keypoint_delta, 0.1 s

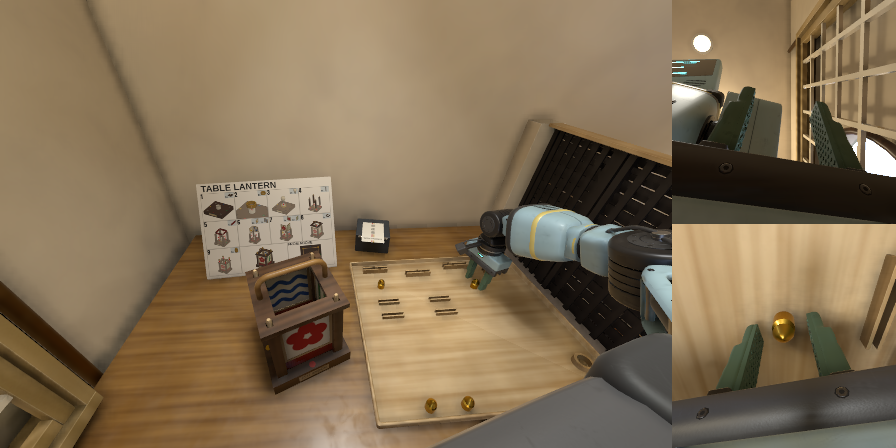R 424 572 525, 1 100 -2, -33 2 94, 41. L -284 405 -72, -19 -88 44, -96 7 -26, 52. Base. Camera 1456, 0 57 82, 100 0 0

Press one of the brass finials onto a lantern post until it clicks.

R500500500500501501500501501 L500500500 B500500500
